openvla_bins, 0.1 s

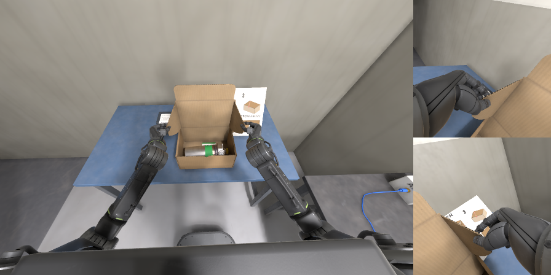R 169 -55 627, -49 -36 79, 84 -42 33, 0, tips 15 32 104, 22 43 105, 5 37 55, -8 33 49, -17 33 45. L -177 -47 618, 44 -38 81, 88 38 -30, 0, tips 14 -31 104, 21 -43 105, 5 -42 104, -8 -34 51, -18 -33 46. Base. Head -2 51. Camera 714, 0 -62 -78

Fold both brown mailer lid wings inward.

121 130 127 130 130 131 0 128 128 128 128 127 127 128 129 127 128 129 127 128 128 128 136 131 127 129 128 125 0 128 128 128 128 129 128 128 127 129 128 128 128 128 127 127 128 128 128 128 128
